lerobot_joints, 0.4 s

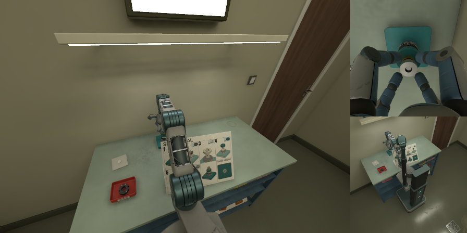R joints -9 12 41 62 0 77 44, 711 -4 132, 0 0 -100, 68 -73 0, 43, tips 0 -31 157, 31 0 157, 0 31 158, -31 0 158. Torso joints 586. Base. Camera 24 135 727, 79 -26 -56, -32 -95 0
{"j1.pos": -8.6, "j2.pos": 12.1, "j3.pos": 41.2, "j4.pos": 61.7, "j5.pos": -0.2, "j6.pos": 76.9, "j7.pos": 43.7, "grip.pos": 27, "thumb_x.pos": 0.0, "thumb_y.pos": -31.3, "thumb_z.pos": 157.4, "index_x.pos": 31.1, "index_y.pos": 0.0, "index_z.pos": 157.2, "middle_x.pos": 0.0, "middle_y.pos": 31.0, "middle_z.pos": 157.5, "ring_x.pos": -30.9, "ring_y.pos": 0.0, "ring_z.pos": 157.6, "t1.pos": 586.0, "forward.pos": 0.0, "left.pos": 0.0, "turn_left.pos": 0.0}

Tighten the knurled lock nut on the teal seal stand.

{"j1.pos": -5.3, "j2.pos": 7.8, "j3.pos": 41.3, "j4.pos": 61.5, "j5.pos": -0.9, "j6.pos": 77.3, "j7.pos": -4.0, "grip.pos": 27, "thumb_x.pos": 0.0, "thumb_y.pos": -31.8, "thumb_z.pos": 156.8, "index_x.pos": 31.4, "index_y.pos": 0.0, "index_z.pos": 156.7, "middle_x.pos": 0.0, "middle_y.pos": 30.9, "middle_z.pos": 157.6, "ring_x.pos": -30.8, "ring_y.pos": 0.0, "ring_z.pos": 157.6, "t1.pos": 586.1, "forward.pos": 0.1, "left.pos": 0.0, "turn_left.pos": 0.0}
